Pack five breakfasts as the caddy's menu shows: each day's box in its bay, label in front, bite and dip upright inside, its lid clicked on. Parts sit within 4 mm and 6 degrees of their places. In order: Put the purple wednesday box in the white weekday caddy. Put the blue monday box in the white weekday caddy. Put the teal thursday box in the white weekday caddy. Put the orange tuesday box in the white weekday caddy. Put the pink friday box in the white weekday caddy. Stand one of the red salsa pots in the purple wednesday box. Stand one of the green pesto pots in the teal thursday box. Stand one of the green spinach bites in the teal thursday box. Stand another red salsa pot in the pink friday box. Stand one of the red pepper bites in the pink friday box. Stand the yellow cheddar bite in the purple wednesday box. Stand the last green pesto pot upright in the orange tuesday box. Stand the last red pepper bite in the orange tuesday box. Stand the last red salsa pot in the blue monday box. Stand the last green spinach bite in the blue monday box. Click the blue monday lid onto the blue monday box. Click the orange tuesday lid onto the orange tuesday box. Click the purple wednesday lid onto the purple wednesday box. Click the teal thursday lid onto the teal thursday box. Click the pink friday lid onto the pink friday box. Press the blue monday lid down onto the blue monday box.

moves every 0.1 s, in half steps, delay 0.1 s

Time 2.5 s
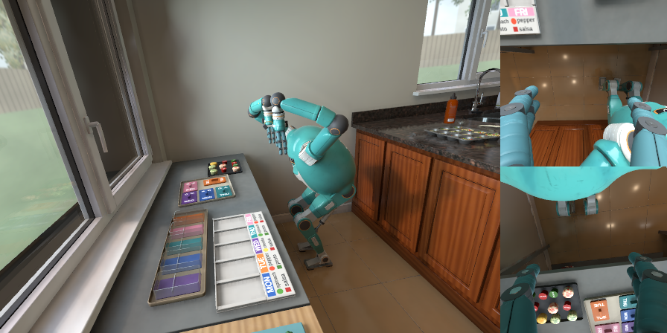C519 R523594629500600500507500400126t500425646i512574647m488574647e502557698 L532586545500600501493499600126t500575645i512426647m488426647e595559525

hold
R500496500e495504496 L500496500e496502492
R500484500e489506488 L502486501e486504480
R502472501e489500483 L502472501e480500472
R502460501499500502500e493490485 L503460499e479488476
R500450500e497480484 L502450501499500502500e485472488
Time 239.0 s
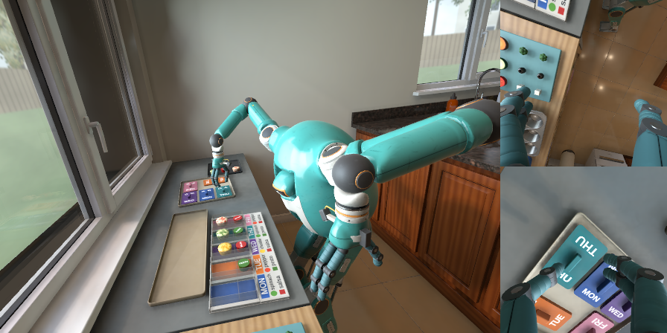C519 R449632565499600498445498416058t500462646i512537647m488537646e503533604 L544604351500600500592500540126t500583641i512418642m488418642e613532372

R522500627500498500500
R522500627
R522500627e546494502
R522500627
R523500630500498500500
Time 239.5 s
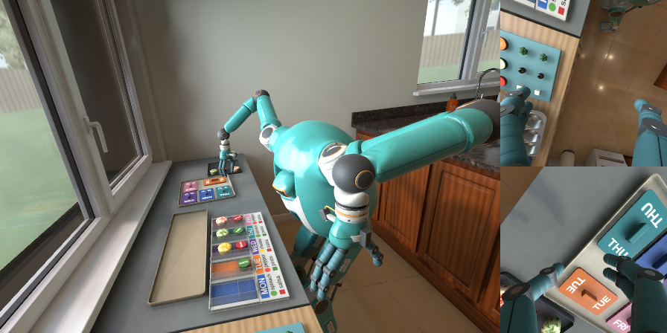C519 R456632601499600498446498416058t500462646i512537647m488537646e517529604 L543604351500600500592500540126t500583641i512418642m488418642e613533372

R521500629
R520500626502498501500
R522500623502498501500
R520500610
R517502589
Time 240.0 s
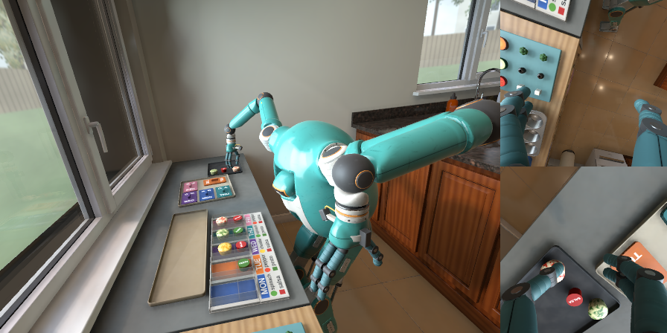C519 R463632636499600497446497416058t500462646i512537647m488537646e519534607 L543604351500600500592500540126t500583641i512418642m488418642e613533372

R509502559
R506500534
R504500516
R500500507
R500500504
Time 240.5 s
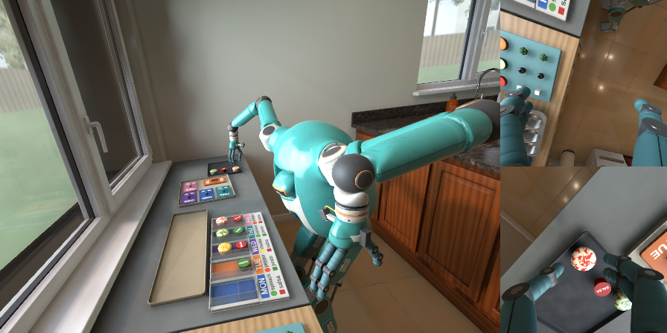C519 R465632648499600498447498415058t500462646i512537647m488537646e517537608 L543604351500600500592500540126t500583641i512418642m488418642e613533372

hold
hold
hold
hold
R498508499499498502500
R498518499
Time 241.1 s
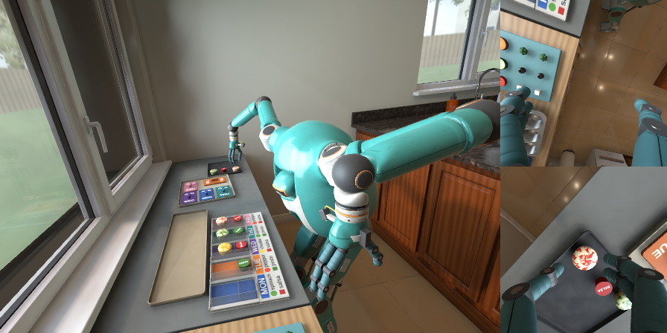C519 R465632648499600498447498415058t500462646i512537647m488537646e517537608 L543604351500600500592500540126t500583641i512418642m488418642e613533372

R498530499
R498540499
R498538499
R498532499
R500524500
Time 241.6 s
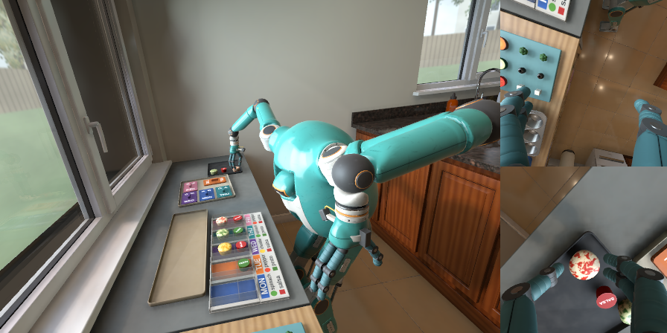C519 R464642648499600498448497415058t500462646i512537647m488537646e513541609 L543604352500600500592500540126t500583641i512418642m488418642e613533372

R500518500
R500510500
hold
hold
Rt500504500i500496500m500496500
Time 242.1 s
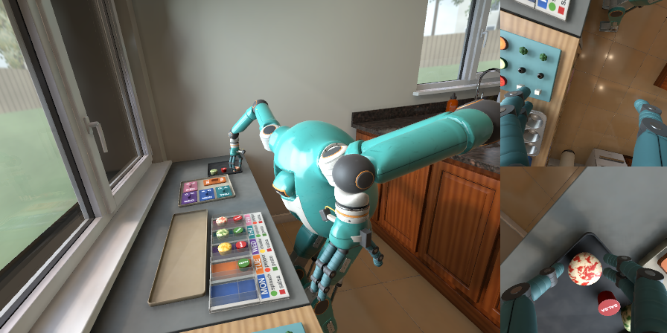C519 R464643648499600499448498415057t500462645i512537647m488537646e512541609 L544604351500600500592500540126t500583641i512418642m488418642e613533372

Rt500505500i500495500m500490500
Ri500495500m500495500
Rt500505500i500495500m500495500
Rt500505500i500495500m500496500
Ri500495500
Rt500502500i500499500m500499500
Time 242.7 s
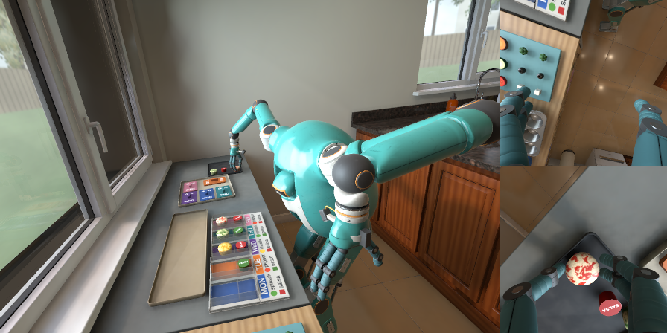C519 R465643648499600499448499415049t500464646i512530647m488530647e512541609 L544604351500600500592500540126t500583641i512418642m488418642e613533372

Rt500505499i500498499m500498499
hold
Rt500506499i500498499m500496499
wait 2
R499492497
R500472500
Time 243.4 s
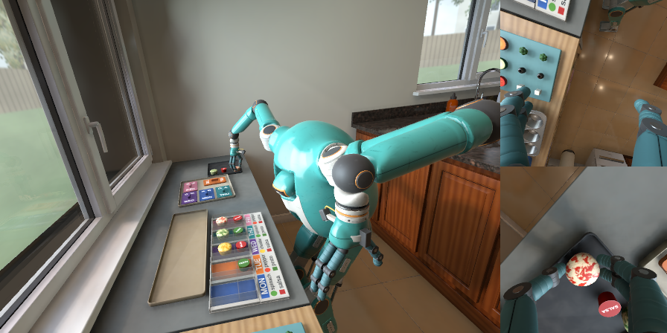C519 R464643648499600498448498415045t500466645i512527646m488530646e512541609 L543604352500600500592500540126t500583641i512418642m488418642e613533372

R500444500m500495499
R499426490499498502500i500499500
R494434455500490500500
R488454418498482499500
R481476391498476499500
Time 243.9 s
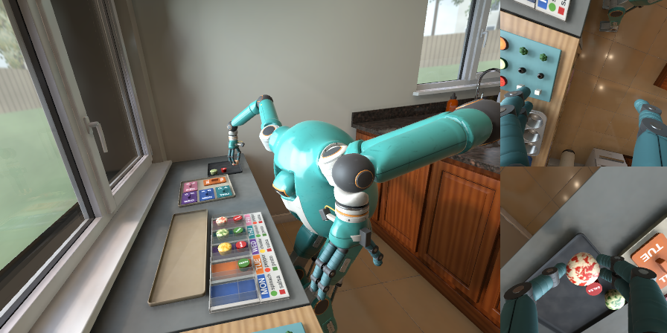C519 R463628638498600497454497411045t500466645i512527646m488530646e520533606 L544604351500600500592500540126t500583641i512418642m488418642e613533372

R480494378500474500500
R479502371500474500500
R479504371500474500500
R479506371498474499500
R479506371498474499500e473504502
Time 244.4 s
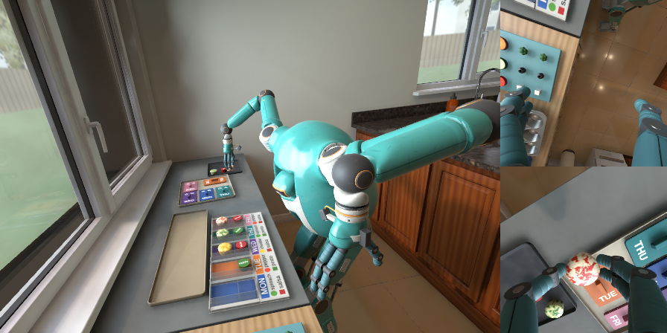C519 R456628603499600497477497403045t500466645i512527646m488530646e520528603 L544604351500600500592500540126t500583641i512418642m488418642e613533372

R479504371498472499500e465512505
R478504373500472500500e453516505
R480506374500474500500e440522506
R481504372497474501500e430532505
R482504370498474499500
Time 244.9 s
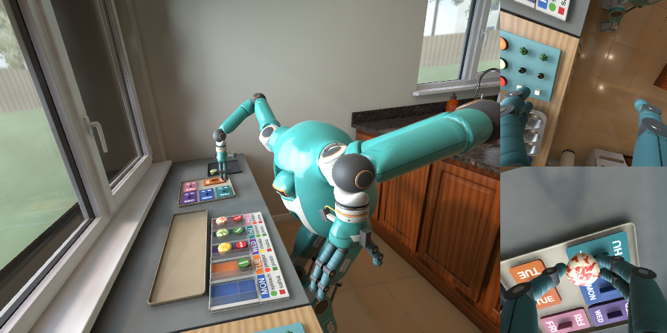C519 R450629568500600497503497400045t500466645i512527646m488530646e505534605 L543604351500600500592500540126t500583641i512418642m488418642e613532372

R484504371500472500500
R488504372499472502500
R493502372499474502500
R498502371498474499500
R503502371498474499500
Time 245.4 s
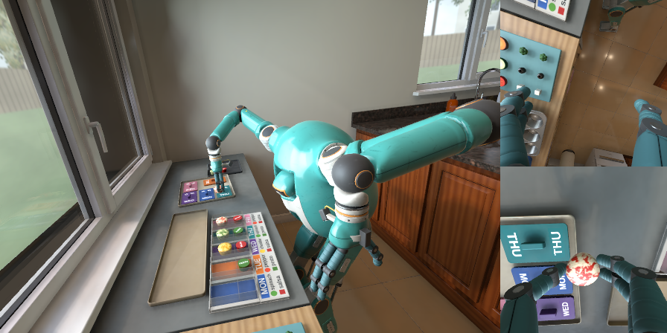C519 R447630532501600497528497404045t500466645i512527646m488530646e476551599 L544604352500600500592500540126t500583641i512418642m488418642e613533372

R507502371500474500500e388566422
R511500369499472502500e396560405
R515500369497472501500e408552389
R519500371498474499500e420546380
R520498370500474500500e432536368
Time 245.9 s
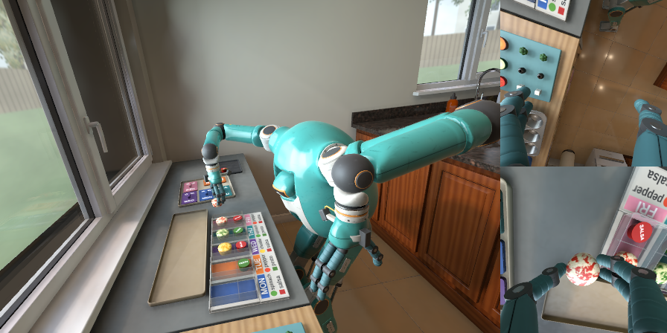C519 R450630496502600497551497414045t500466645i512527646m488530646e449567572 L543604351500600500592500540126t500583641i512418642m488418642e613532372

R523502372500474500500
R521500371497474501500
R521500371498474499500
R521500371498472499500
R521500371498472499500
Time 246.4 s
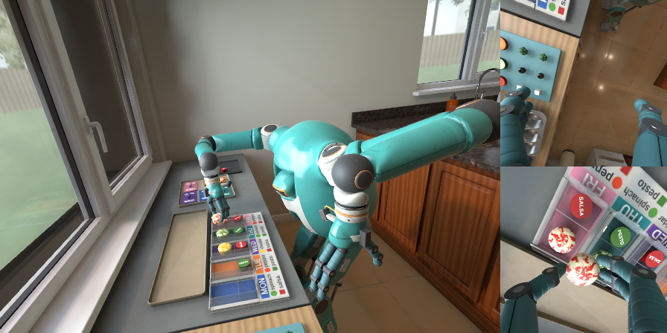C519 R456630460503600498571497430045t500466645i512527646m488530646e439574535 L543604352500600500592499540126t500583641i512418642m488418642e613532372

R522500369497474501500e512498367
R521500371499474502500
R521498371499474502500
R521500375498474499500
R519504390498478499500
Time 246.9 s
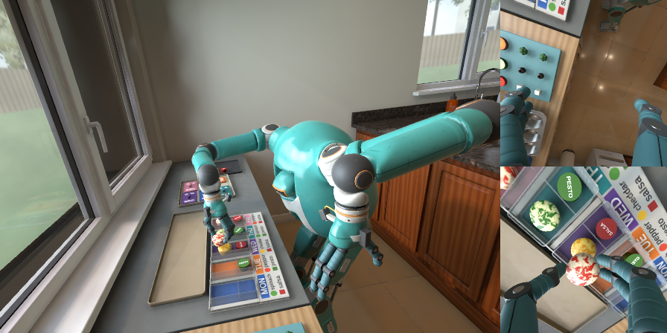C519 R461630425503600499586497450045t500466645i512527646m488530646e447573499 L543604351500600500592500540126t500583641i512418642m488418642e613533372

R516508411497482501500
R510512445497488501500
R504514474
R499512490
hold
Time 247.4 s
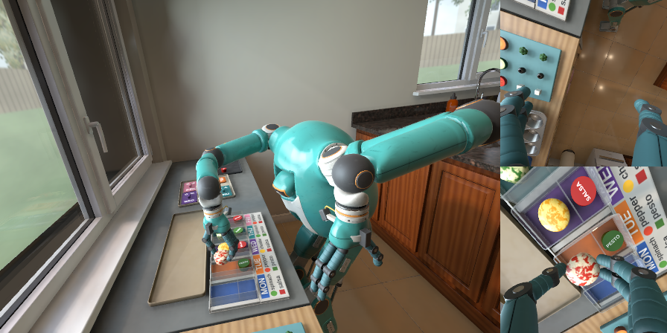C519 R464633411503600499591497458045t500466645i512527646m488530646e455575486 L543604352500600500592500540126t500583641i512418642m488418642e613533372

R499502497
R501500498500498500500
hold
hold
hold
R501512503
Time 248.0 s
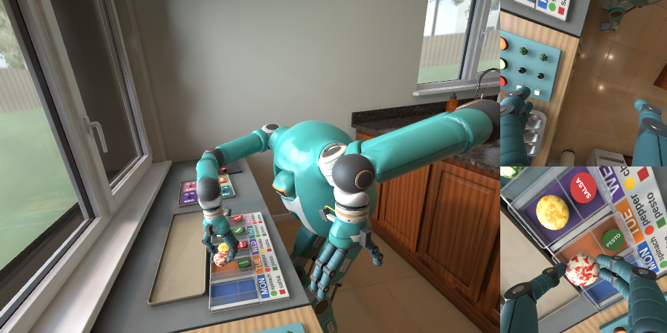C519 R464634411503600499591497459045t500466645i512527646m488530646e455575486 L543604351500600500592500540126t500583641i512418642m488418642e613533372

R504522505
R504528505
R502528501501500503500
R502526501
R502520501e501504498
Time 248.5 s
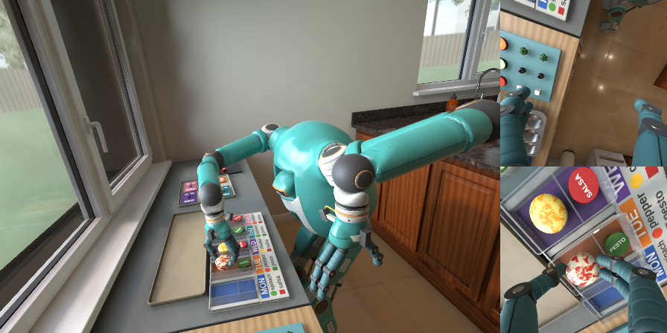C519 R464640411502600499591498459045t500466645i512527646m488530646e455579486 L543604352500600500592500540126t500583641i512418642m488418642e613533372

R500512500
hold
hold
hold
Rt500502500m500497500
Rt500499500i500499500m500499500
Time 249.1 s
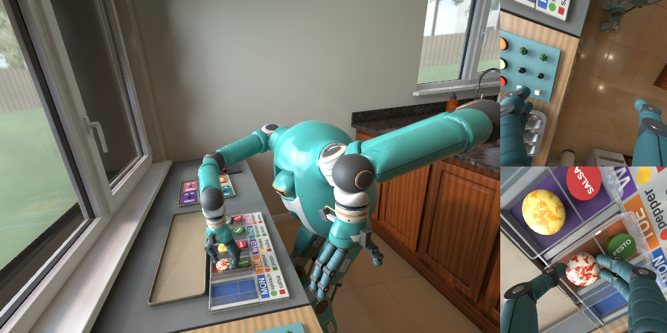C519 R465642411502600499591498459045t500466645i512527646m488530646e455579486 L543604351500600500592500540126t500583641i512418642m488418642e613533372

Rt500498500i500502500m500502500
Rt500499500m500501500
hold
Rt500501500i500504500m500501500
Rt500502500i500504500
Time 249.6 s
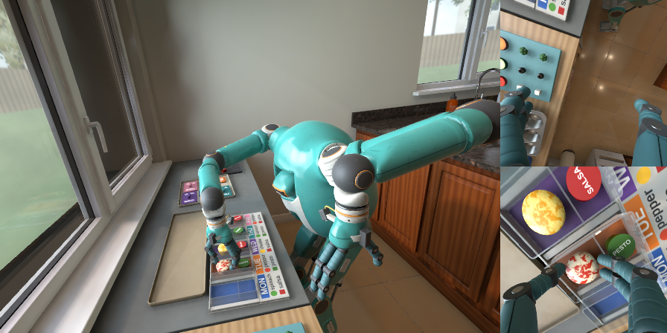C519 R465642411502600499591498459048t500465645i512529646m488531647e455579486 L543604351500600500592500540126t500583641i512418642m488418642e613533372

R500492500
R500482500t500501500m500501500
R500460500
R500436504i500501501
R495432527500504500500t500502500i500499501m500498500
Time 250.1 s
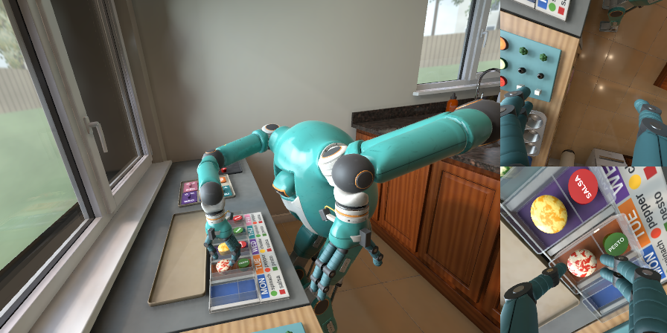C519 R465633412502600499591498459049t500466645i512532646m488532647e454574487 L543604351500600500592500540126t500583641i512418642m488418642e613533372

R489448568500512500500t500504499i500497500m500496499
R485472603500516500500t500502500i500499500m500498500e448486590
R483492622503518499500t500500501m500501500e449494612
R481504629503520499500e457504619
R481508629501520498500t500499500m500501500e467506625
